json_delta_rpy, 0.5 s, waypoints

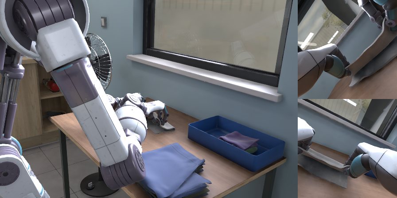R 643 62 60, 48 13 -87, 88 -14 46, 0, tips 21 44 154, 30 63 155, 5 61 155. L 674 258 59, 71 21 -67, -70 18 -69, 0, tips 20 -45 155, 30 -63 155, 6 -61 154. Base. Camera -205 -988 619, 56 77 -31, 81 -59 2

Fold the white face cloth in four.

{"right": {"position": {"x": 12.1, "y": -2.3, "z": 22.6}, "rotation": {"roll": 0.1, "pitch": 0.3, "yaw": 0.1}, "thumb": {"thumb_x": 2.5, "thumb_y": 17.4, "thumb_z": -5.0}, "index": {"index_x": -0.1, "index_y": -8.9, "index_z": -3.2}, "middle": {"middle_x": 0.6, "middle_y": -4.2, "middle_z": -2.7}}, "left": {"position": {"x": 11.2, "y": -2.0, "z": 23.5}, "thumb": {"thumb_x": 2.7, "thumb_y": -18.4, "thumb_z": -6.0}, "index": {"index_x": -1.0, "index_y": 9.9, "index_z": -3.2}, "middle": {"middle_x": 0.7, "middle_y": 3.5, "middle_z": -1.2}}, "base": {"forward": 0.4, "left": 0.3, "turn_left": 0.0}}
